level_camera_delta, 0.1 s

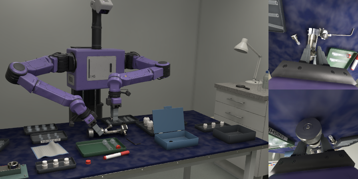R -179 550 1529, 55 80 25, -41 0 91, 46. L -96 476 1559, 0 100 4, 39 4 -92, 23. Base. Camera 581, 1 20 98, 100 -4 0

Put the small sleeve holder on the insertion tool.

R500501499500501500490 L490526502499498501496 B500500500
